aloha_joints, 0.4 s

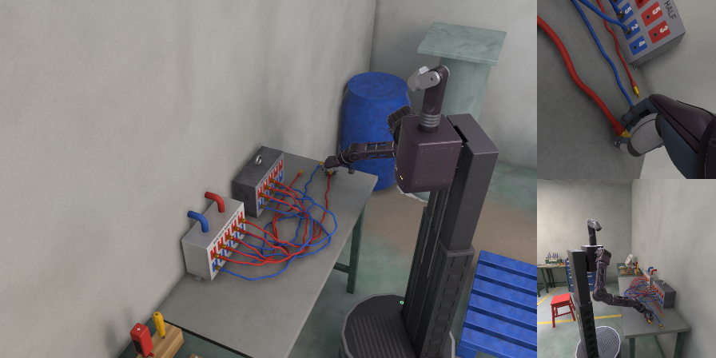R joints -35 29 29 91 26 -30 -7, 245 -517 15, -1 -32 -95, 96 -25 7, 12, tips 13 25 105, 20 50 106, 6 51 106, -8 33 52, -17 33 47. Torso joints 816. Base. Camera 683 1366 1508, -6 -78 -62, -99 10 -3
[-0.608, 0.508, 0.508, 1.595, 0.462, -0.524, -0.120, 0.15, 0.013, 0.025, 0.105, 0.020, 0.050, 0.106, 0.006, 0.051, 0.106, -0.008, 0.033, 0.052, -0.017, 0.033, 0.047, 0.816, 0.000, 0.000, 0.000]

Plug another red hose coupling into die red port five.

[-0.624, 0.523, 0.511, 1.612, 0.481, -0.535, -0.119, 0.00, 0.015, 0.047, 0.097, 0.018, 0.039, 0.102, 0.005, 0.040, 0.100, -0.008, 0.033, 0.049, -0.018, 0.034, 0.044, 0.816, 0.000, 0.000, 0.000]
